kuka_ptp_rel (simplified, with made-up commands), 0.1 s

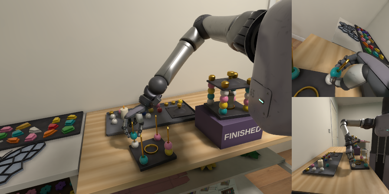R joints 122 70 21 119 37 15 -96, 437 -192 890, -4 34 -94, 99 13 0, 21, tips 12 23 104, 20 57 105, 5 56 105, -9 36 47. Torso joints 832. Base. Camera 255 316 1239, 22 -91 -36, -98 -20 -9

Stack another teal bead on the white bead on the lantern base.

PTP_REL {A1 -0.59, A2 -0.05, A3 0.40, A4 -0.17, A5 -0.45, A6 -0.05, A7 0.36}
GRIP(7.0)
SET_thumb({thumb_x -0.9, thumb_y -5.5, thumb_z 1.0})
SET_index({index_x 0.1, index_y 3.1, index_z 0.5})
SET_middle({middle_x 0.4, middle_y 3.0, middle_z 0.6})
